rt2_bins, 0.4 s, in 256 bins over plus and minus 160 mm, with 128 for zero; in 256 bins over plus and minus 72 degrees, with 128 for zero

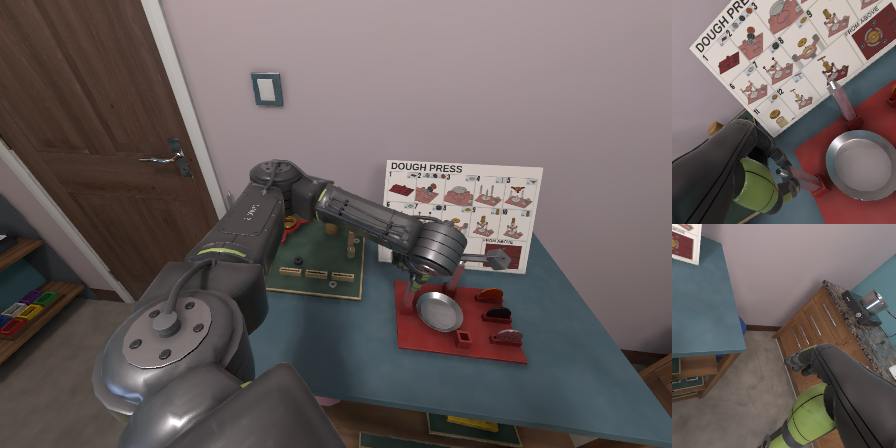R 423 -295 251, 0 0 -100, 100 0 0, 96, tips 15 -12 123, 21 106 124, 4 106 125, -13 107 122, -28 104 102. L 443 245 123, -1 1 -100, -73 -69 0, 4, tips 17 -32 124, 17 -58 125, 6 -45 63, -10 -43 56, -22 -41 51. Base. Head 51 38. Camera 77 66 574, 50 61 -62, 77 -63 0

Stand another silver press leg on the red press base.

0 128 128 128 128 128 128 0 128 128 128 128 128 128 128 128 128 128 128 128 128 128 128 128 129 143 128 128 128 197 127 145 130 126 109 130 128 128 131 128 129 131 128 129 129 128 128 128 128 128
